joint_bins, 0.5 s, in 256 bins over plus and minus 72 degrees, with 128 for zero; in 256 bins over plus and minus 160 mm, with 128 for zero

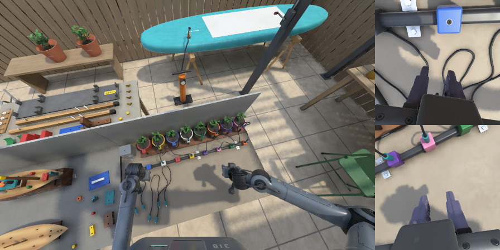R joints 11 61 -66 122 -24 -59 100, 297 -240 143, 34 0 -94, 0 -100 0, 30. L joints -25 -2 7 105 -9 -90 3, 231 271 67, -19 0 -98, 2 -100 0, 30. Torso joints 625. Base. Head 0 66. Camera 220 0 955, 41 0 -91, 0 -100 0

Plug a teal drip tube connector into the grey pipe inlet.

128 128 128 128 128 128 128 81 128 128 128 128 128 128 128 81 128 120 129 137 128 128
